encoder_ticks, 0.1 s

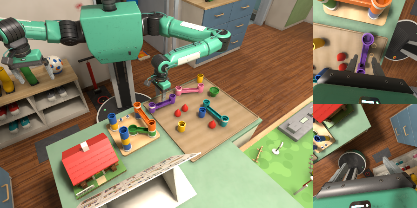R joints 141 66 -119 117 -65 98 -132, 451 -352 1071, 0 0 -100, 0 -100 0, 110. L joints 88 49 -92 124 88 -88 6, 466 187 859, 0 0 -100, -94 -35 0, 44. Torso joints 529. Base. Camera 1192 1 1561, -68 15 -71, 23 97 -1
3657,2803,691,3383,1313,3163,542,110,3054,2606,1006,3457,3044,1044,2111,44,529,0,0,2048

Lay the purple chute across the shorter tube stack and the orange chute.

3657,2803,691,3383,1313,3162,542,110,3050,2608,1003,3455,3039,1047,2106,44,529,0,0,2048
